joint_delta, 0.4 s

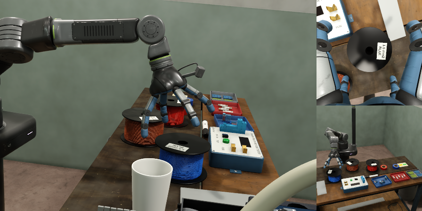R joints -139 -59 -105 55 114 -74 -21, 717 -132 136, 40 -7 -91, -77 -58 -29, 150, tips 0 -100 138, 100 0 138, 0 100 138, -100 0 138. Camera 831 -1053 441, -18 95 -27, 97 21 9

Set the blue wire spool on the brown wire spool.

R457466484432498464470500t500500500i500500500m500500500r500500500
